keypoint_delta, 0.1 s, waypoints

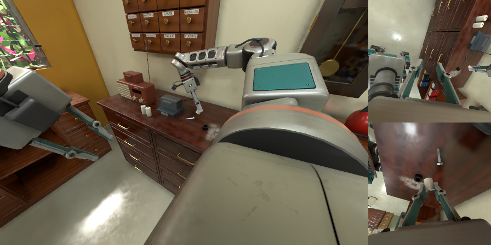R 90 360 628, 41 90 -17, -3 20 98, 25. L -214 222 209, 17 91 37, 39 -40 83, 44. Camera 460, 0 59 80, 100 0 0

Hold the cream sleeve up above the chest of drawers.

R467483454427517497426511447 L513544528507459539521485549
